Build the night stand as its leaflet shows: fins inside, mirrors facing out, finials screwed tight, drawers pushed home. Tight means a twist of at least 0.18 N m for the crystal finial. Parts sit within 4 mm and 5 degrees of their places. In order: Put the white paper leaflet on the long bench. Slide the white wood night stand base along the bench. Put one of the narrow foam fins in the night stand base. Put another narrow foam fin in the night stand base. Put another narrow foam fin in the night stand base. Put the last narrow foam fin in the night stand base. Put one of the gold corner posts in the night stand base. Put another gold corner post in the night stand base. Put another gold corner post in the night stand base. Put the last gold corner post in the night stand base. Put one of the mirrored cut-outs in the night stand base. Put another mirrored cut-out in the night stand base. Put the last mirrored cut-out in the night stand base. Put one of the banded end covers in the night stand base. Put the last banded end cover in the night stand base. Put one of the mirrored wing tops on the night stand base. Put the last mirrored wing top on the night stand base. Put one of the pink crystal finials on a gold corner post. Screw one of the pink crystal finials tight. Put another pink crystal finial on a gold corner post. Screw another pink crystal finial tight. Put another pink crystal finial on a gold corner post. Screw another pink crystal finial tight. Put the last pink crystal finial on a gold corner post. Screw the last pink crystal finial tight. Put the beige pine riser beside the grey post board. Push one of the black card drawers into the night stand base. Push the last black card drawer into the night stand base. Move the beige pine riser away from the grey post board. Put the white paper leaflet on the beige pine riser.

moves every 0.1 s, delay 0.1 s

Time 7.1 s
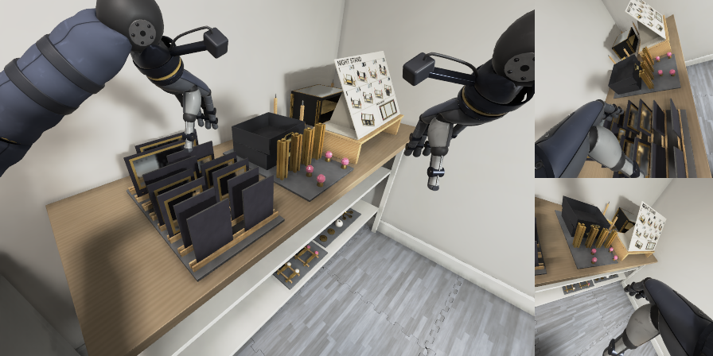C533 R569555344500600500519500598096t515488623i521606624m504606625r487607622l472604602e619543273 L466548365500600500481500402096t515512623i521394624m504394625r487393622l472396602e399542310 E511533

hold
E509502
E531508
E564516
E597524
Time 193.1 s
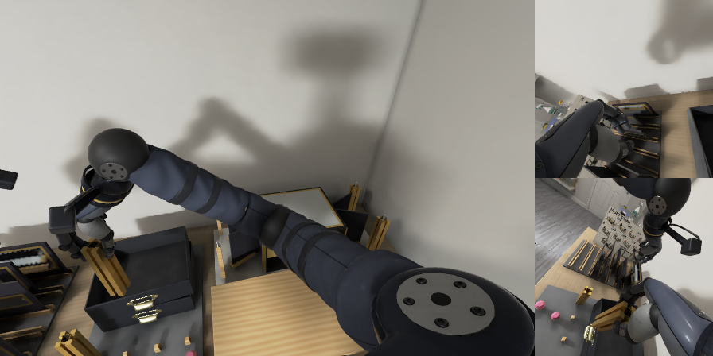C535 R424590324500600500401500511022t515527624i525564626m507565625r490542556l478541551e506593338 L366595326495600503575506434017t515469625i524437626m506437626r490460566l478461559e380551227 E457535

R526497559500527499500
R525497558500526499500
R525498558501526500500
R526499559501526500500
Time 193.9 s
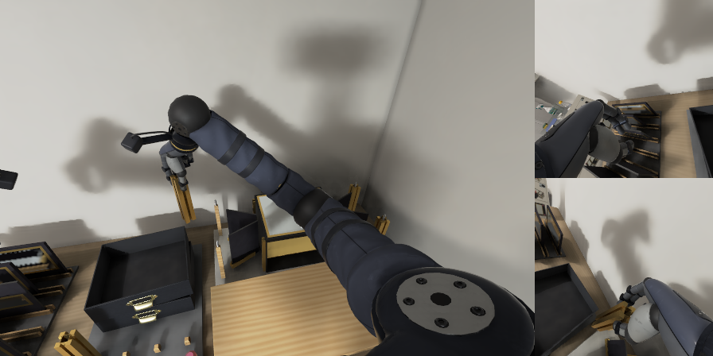C535 R448588378500600499442500581022t515527624i525564626m507565625r490542556l478541551e526587347 L366595326495600503575506434017t515469625i524437626m506437626r490460566l478461559e380551227 E457535

R525500556501527500500
R521502548501526500500
R516505537501522500500
R508513520501513500500
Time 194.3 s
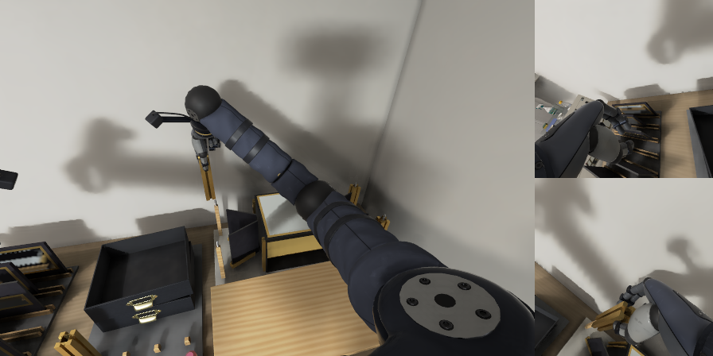C535 R457590399500600499476501597022t515527624i525564626m507565625r490542556l478541551e526584348 L366595326495600503575506434017t515469625i524437626m506437626r490460566l478461559e380551227 E457535

R501517506
R499513499
hold
R500500499500500500500
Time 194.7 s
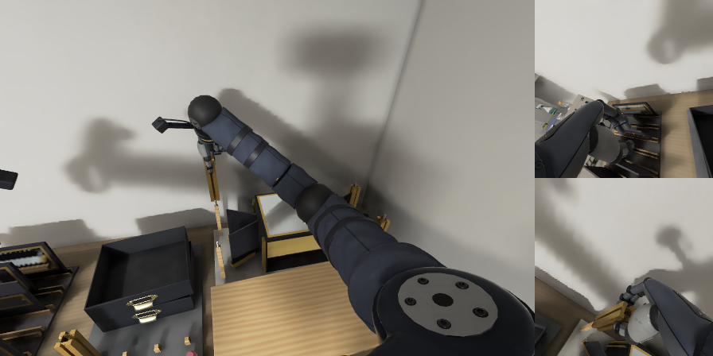C535 R458595400500600500479500598022t515527624i525564626m507565625r490542556l478541551e527586347 L366595326495600503575506434017t515469625i524437626m506437626r490460566l478461559e380551227 E457535

hold
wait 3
R499499500
hold
Rt503522493i497488496r500501499
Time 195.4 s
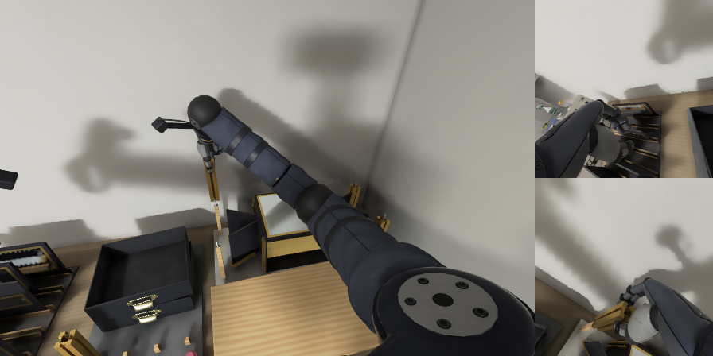C535 R458594400500600500480500598022t515527624i525564626m507565625r490542556l478541551e527586347 L366595326495600503575506434017t515469625i524437626m506437626r490460566l478461559e380551227 E457535

R500500499
hold
R500502500
R500507501500501501500
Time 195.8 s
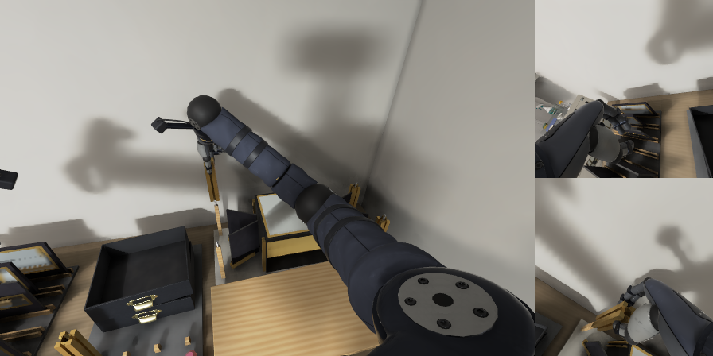C535 R458595400500600500479500598022t516527624i523564626m507564625r490543556l478541551e527586347 L366595326495600503575506434017t515469625i524437626m506437626r490460566l478461559e380551227 E457535

R500512501
R500516500500501500500
R500517500
R500518499
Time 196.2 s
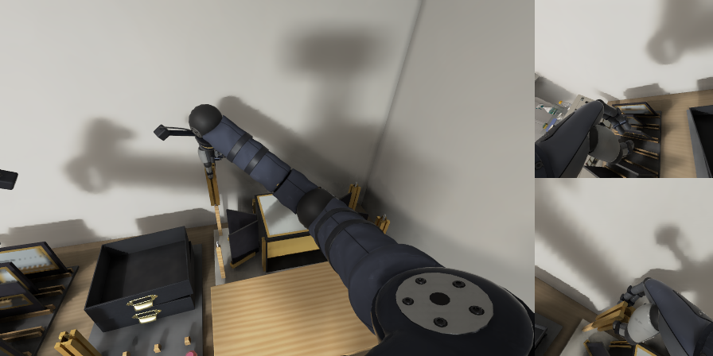C535 R457601401499600500481500598022t516527624i523564626m507564625r490543556l478541551e528590346 L366595326495600503575506434017t515469625i524437626m506437626r490460566l478461559e380551227 E457535

R501521499
R501527500
R500533500
R500538500
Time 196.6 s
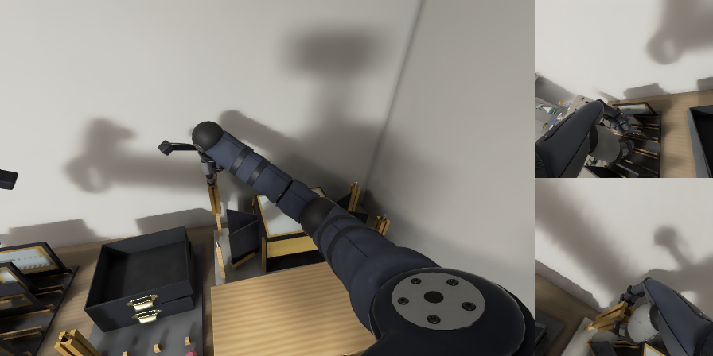C535 R458611401499600500481500598022t516527624i523564626m507564625r490543556l478541551e529593345 L366595326495600503575506434017t515469625i524437626m506437626r490460566l478461559e380551227 E457535

R500540500
R500540499
R500536499e506511494
R500530499
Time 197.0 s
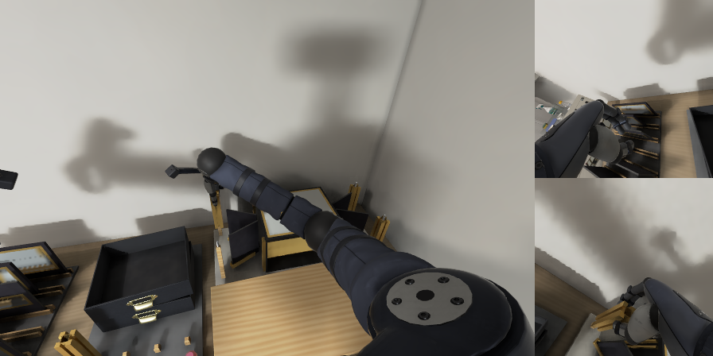C535 R458629401499600500481500598022t516528624i523564626m507564625r490543556l478541551e533601340 L366595326495600503575506434017t515469625i524437626m506437626r490460566l478461559e380551227 E457535

R500523499
R499518499
R500512499
hold
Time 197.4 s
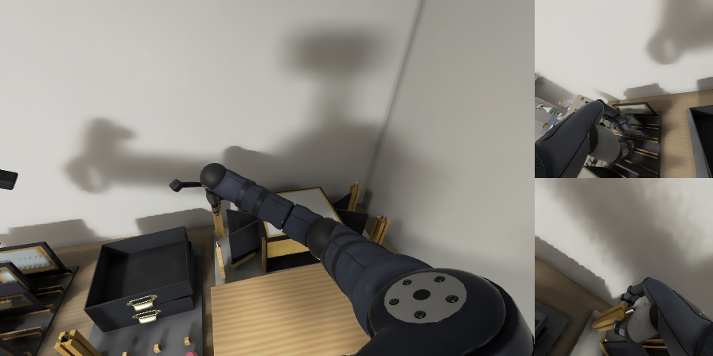C535 R458637401500600500481500598022t516528624i523564626m507564625r490543556l478541551e533603339 L366595326495600503575506434017t515469625i524437626m506437626r490460566l478461559e380551227 E457535

R500501499
Rt501521493i499488496 L500500500
hold
Rt501511497i499494498m500495498
Rt501500500i499500500m500499500
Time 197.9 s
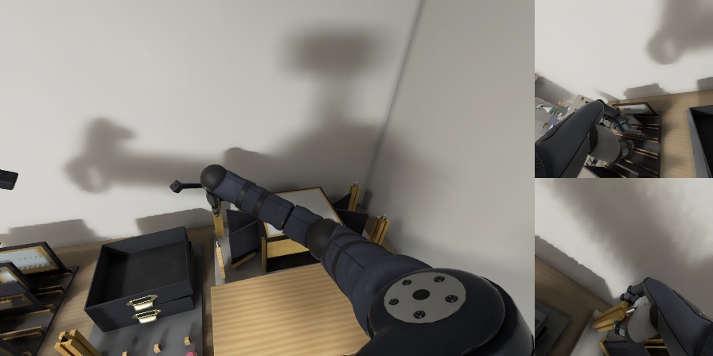C535 R457637401499600500481500598023t515527624i523565625m507565625r490543556l478541551e533604339 L366595326495600503575506434017t515469625i524437626m506437626r490460566l478461559e380551227 E457535

Rt500499500i500502500m500501500
Rt500498500i500503500m500503500
Rt500497500i500503500m500504500
Rt500492500i500508500m500508500r500499502l500499501
Rt500493500m500508500r500498506l501498503
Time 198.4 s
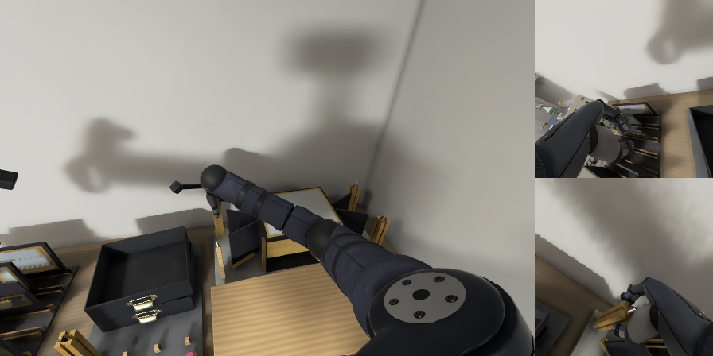C535 R458638400499600500481500598029t515525624i523568626m507568626r490543556l478541551e533604339 L366595326495600503575506434017t515469625i524437626m506437626r490460566l478461559e380551227 E457535

Rr500499504l501498505
Rt500499500r500499503
Rr500499505
R500496500l500500502
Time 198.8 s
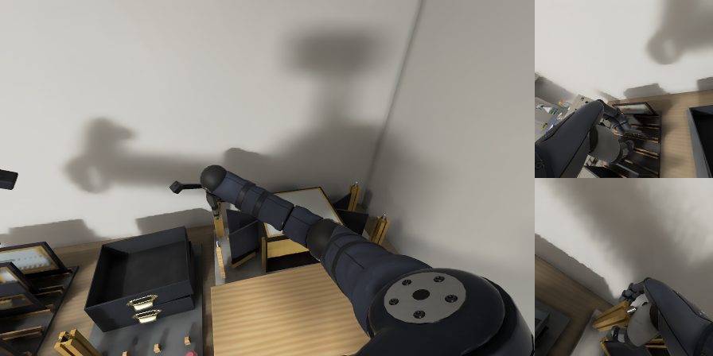C535 R457638401499600500481500598043t515518624i523575626m507576626r490541561l479539556e533604339 L366595326495600503575506434017t515469625i524437626m506437626r490460566l478461559e380551227 E457535

R500488500r500501503
R500479500r500500502l500500502
R500472500
R500472500r500500501l501500502
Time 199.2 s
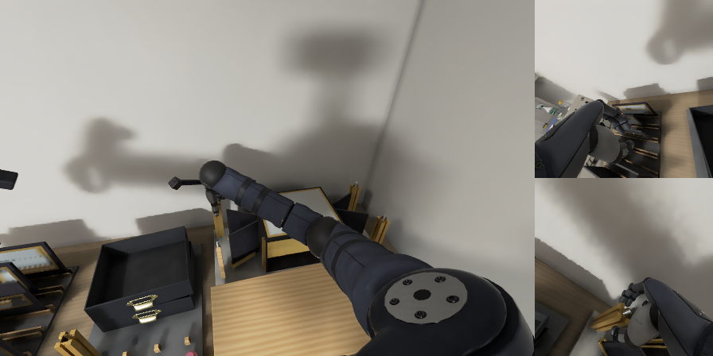C535 R458631401499600500481500598042t515518624i523575626m507576626r490540566l478539558e533601340 L366595326495600503575506434017t515469625i524437626m506437626r490460566l478461559e380551227 E457535

R500476500
R500484500
R500493500
R500498500
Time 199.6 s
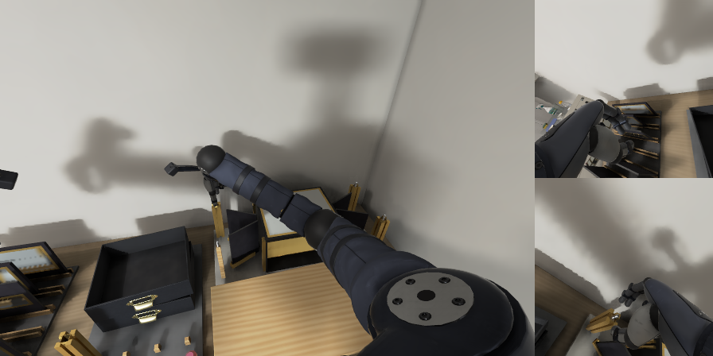C535 R457623401499600500481500598042t515518624i523575626m507576626r490540566l479539560e532599342 L366595326495600503575506434017t515469625i524437626m506437626r490460566l478461559e380551227 E457535

hold
hold
R497498494500496500500
R493497487500491500500
R486496477500486500500
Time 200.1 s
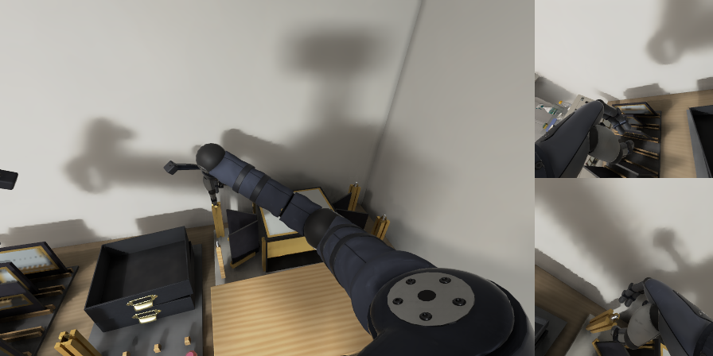C535 R456622399499600500477500597042t515518624i523575626m507576626r490540566l479539560e532599342 L366595326495600503575506434017t515469625i524437626m506437626r490460566l478461559e380551227 E457535

R480496467500482500500
R474497456500478500500e500503498
R470497449500476500500
R468497446499476500500
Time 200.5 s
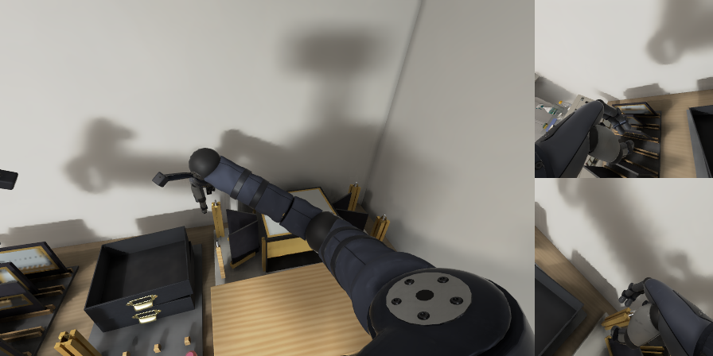C535 R447621383500600500451500587042t515518624i523575626m507576626r490540566l479539560e532601340 L366595326495600503575506434017t515469625i524437626m506437626r490460566l478461559e380551227 E457535

R468498445499477500500
R468499446500477500500
R468499446500477500500
R468498446499477500500
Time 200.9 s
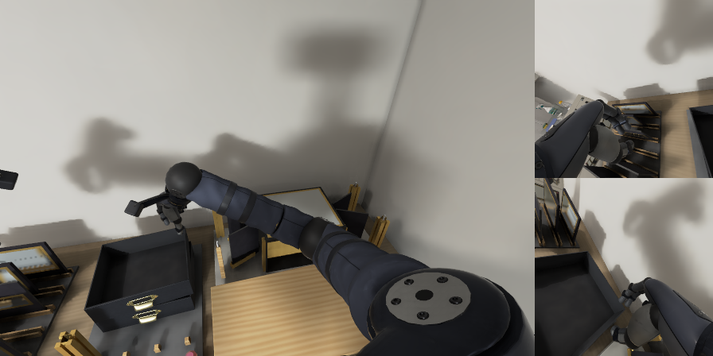C535 R433620360500600500424500565042t515518624i523575626m507576626r490540566l479539560e525604338 L366595326495600503575506434017t515469625i524437626m506437626r490460566l478461559e380551227 E457535

R468498446499477500500
R468499446500477500500
R468499446500476500500
R468499446500476501500e472497491
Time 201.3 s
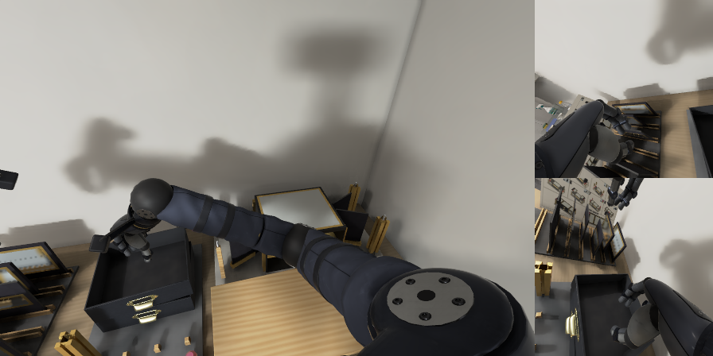C535 R420619337500600500406500535042t515518624i523575626m507576626r490540566l479539560e513604334 L366595326495600503575506434017t515469625i524437626m506437626r490460566l478461559e380551227 E457535

R469499446499476501500
R469499447499476500500
R470501449500476500500
R475505458500478501500
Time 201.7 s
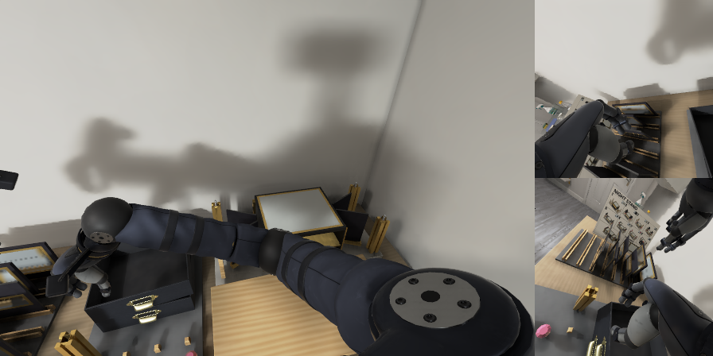C535 R408619316501600500400501504042t515518624i523575626m507576626r490540566l479539560e503603330 L366595326495600503575506434017t515469625i524437626m506437626r490460566l478461559e380551227 E457535

R482510470500482501500
R491516485500489500500
R498518496
R501513500
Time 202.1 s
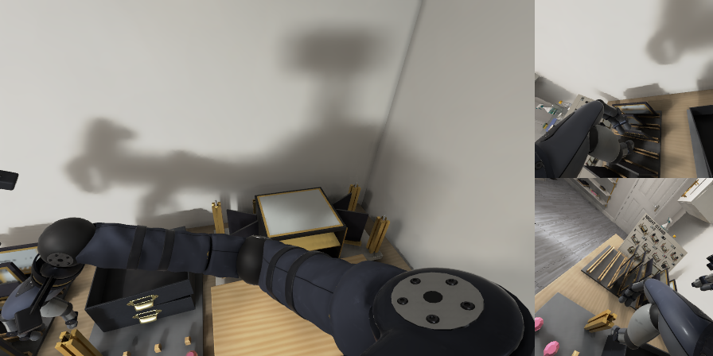C535 R400623303500600500403501477042t515518624i523575626m507576626r490540566l479539560e495603325 L366595326495600503575506434017t515469625i524437626m506437626r490460566l478461559e380551227 E457535

hold
hold
hold
R500507500
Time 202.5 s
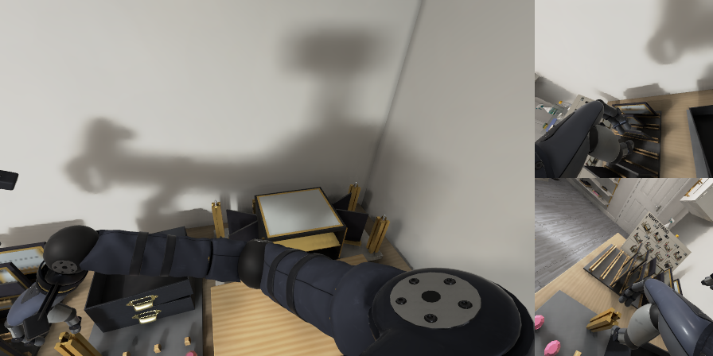C535 R399627303500600500403500477042t515518624i523575626m507576626r490540566l479539560e496604325 L366595326495600503575506434017t515469625i524437626m506437626r490460566l478461559e380551227 E457535

R500515500
R501521500
R500522500500501501500
R500520500
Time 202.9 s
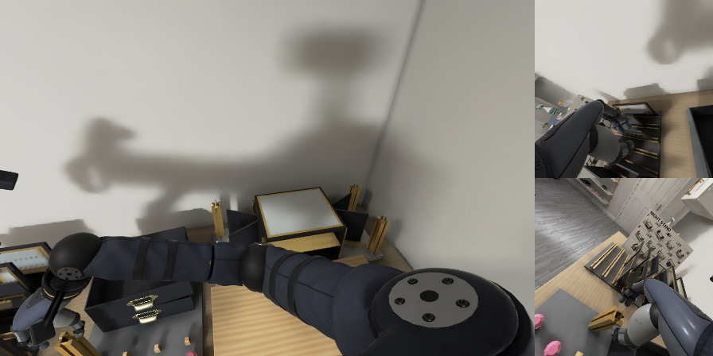C535 R399632303500600500403500477042t515518624i523575626m507576626r490540566l479539560e497606324 L366595326495600503575506434017t515469625i524437626m506437626r490460566l478461559e380551227 E457535

R500516500500500500500
R501510500
hold
hold
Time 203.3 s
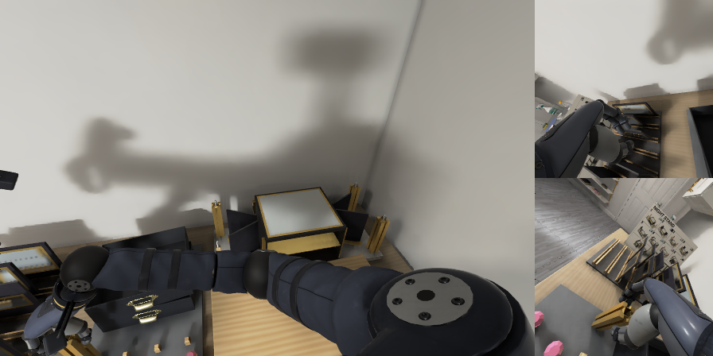C535 R400639303500600500403500478042t515518624i523575626m507576626r490540566l479539560e499609322 L366595326495600503575506434017t515469625i524437626m506437626r490460566l478461559e380551227 E457535

Rt500504500i500495500m500495500
Rt500505500m500494500
Ri500494500m500494500
Rt500504500i500494500m500494500
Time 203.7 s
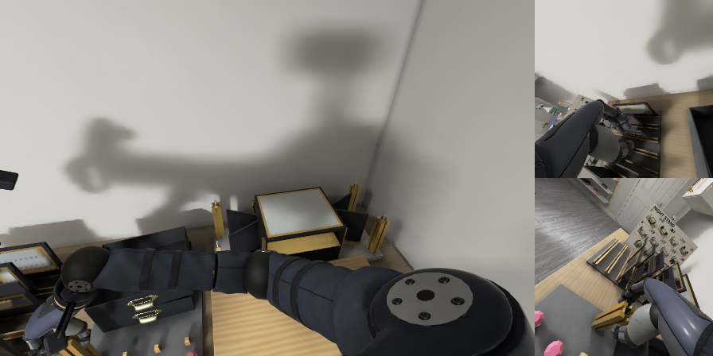C535 R400639303500600500403500478033t515523624i523570626m507570626r490540566l479539560e499609322 L366595326495600503575506434017t515469625i524437626m506437626r490460566l478461559e380551227 E457535

Rt500504500i500494500m500494500
Rt500504500i500494500m500494500
Rt500501500i500494500m500494500
R500500500t500504499i500497499m499497499
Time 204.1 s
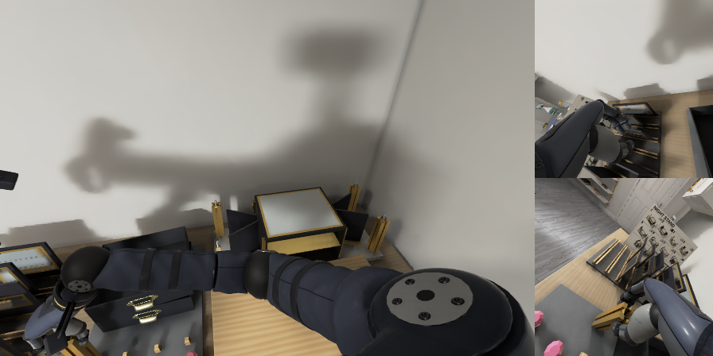C535 R400639303500600500403500478025t515524625i524564626m507564626r490540566l479539560e499609322 L366595326495600503575506434017t515469625i524437626m506437626r490460566l478461559e380551227 E457535

Rt501514497i499495498m499495497r500500497l500500498
Rt502523494i499492497m499493496
Rt502523493i499491497m500491496r500500497l501500497
Rt502522493i499488496m500489496r500500497
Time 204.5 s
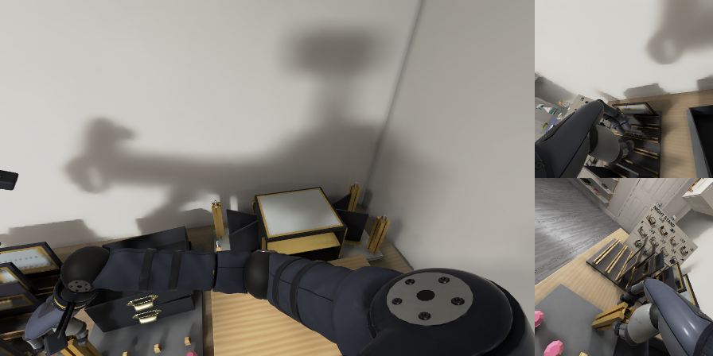C535 R400639303500600500403500478023t515527624i524564626m506564625r490540564l479539558e499609322 L366595326495600503575506434017t515469625i524437626m506437626r490460566l478461559e380551227 E457535

Rr500500497l501501498
Rr500500497l500500498
Rr500500497l500500498
hold
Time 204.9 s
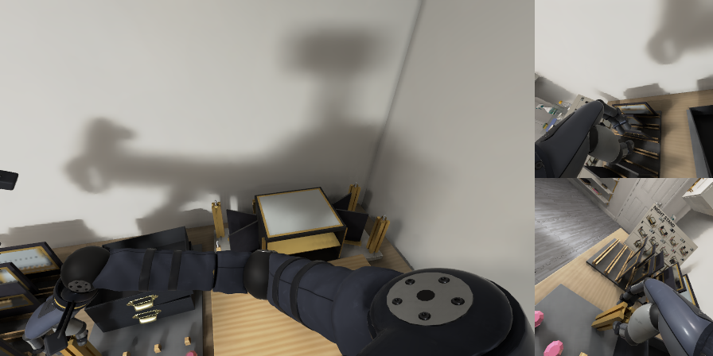C535 R400639303500600500403500478022t515527624i524564625m507564625r490540560l479540554e499609322 L366595326495600503575506434017t515469625i524437626m506437626r490460566l478461559e380551227 E457535

Rr500501497l500501498
hold
R501500500
Rr499501499l500501498
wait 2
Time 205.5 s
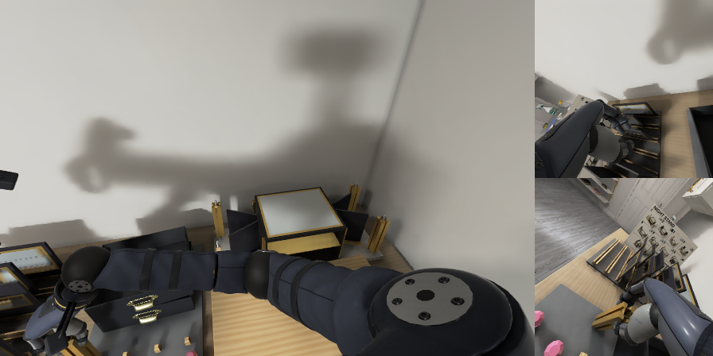C535 R400639303500600500403500478022t515527624i524564625m507564625r490541557l478541551e499609322 L366595326495600503575506434017t515469625i524437626m506437626r490460566l478461559e380551227 E457535

R500491500r500501499
R500479500
R500464500
R500453500
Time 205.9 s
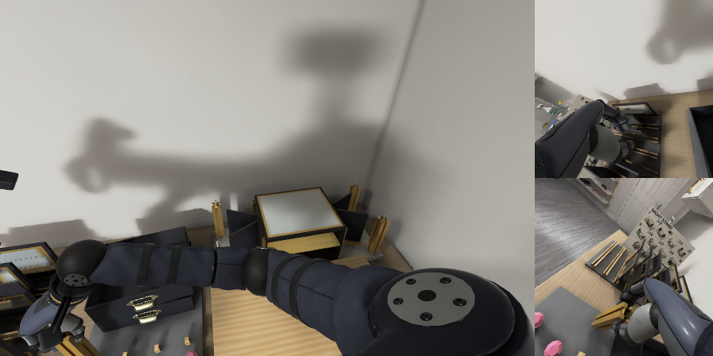C535 R400633303500600500403500478022t515527624i524564625m507564626r490542556l478541551e498608323 L366595326495600503575506434017t515469625i524437626m506437626r490460566l478461559e380551227 E457535

R500443500
R500439499
R500437499
R503440502
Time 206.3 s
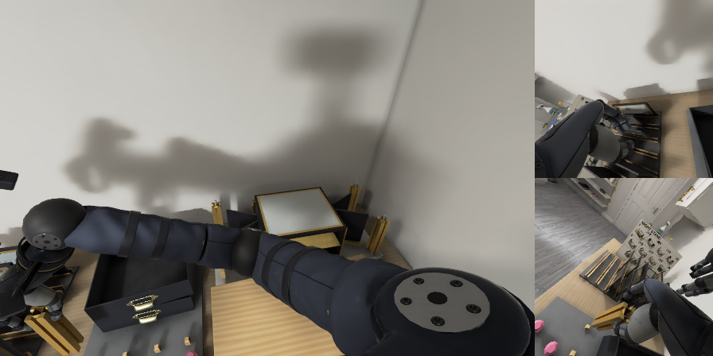C535 R400609303500600500403500478022t515527624i524564625m507564626r490542556l478541551e493598327 L366595326495600503575506434017t515469625i524437626m506437626r490460566l478461559e380551227 E457535

R515452512e501474516
R529467523e521478527
R541482534e537489530
R547492539499501500500e544499526
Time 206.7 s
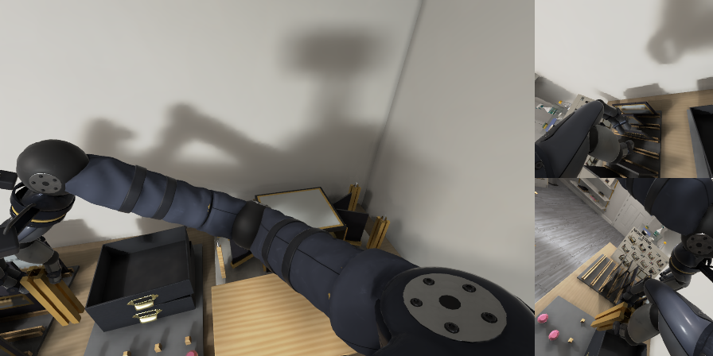C535 R411590312500600500403500478022t515527624i524564625m507564626r490542556l478541551e498586337 L366595326495600503575506434017t515469625i524437626m506437626r490460566l478461559e380551227 E457535

R549497541
R549498540
R548498539
R548499540
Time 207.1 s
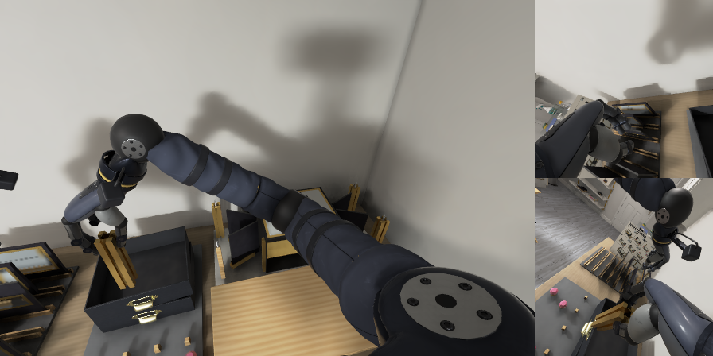C535 R431589329499600500402499479022t515527624i524564625m507564626r490542556l478541551e518587345 L366595326495600503575506434017t515469625i524437626m506437626r490460566l478461559e380551227 E457535

R549500541500501499500
R549500540
R549500539
R547500539
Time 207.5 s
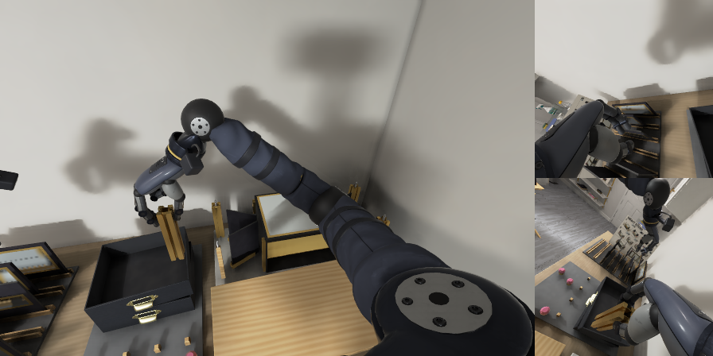C535 R450589344500600500402499480022t515527624i524564625m507564626r490542556l478541551e533588347 L366595326495600503575506434017t515469625i524437626m506437626r490460566l478461559e380551227 E457535

R542502535
R535506529
R521513517
R507517505
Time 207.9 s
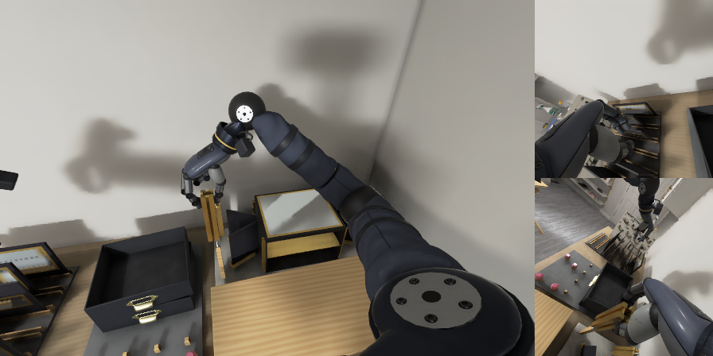C535 R466591358500600500402500480022t515527624i524564625m507564626r490542556l478541551e550586347 L366595326495600503575506434017t515469625i524437626m506437626r490460566l478461559e380551227 E457535

R499513499
hold
hold
R501499500
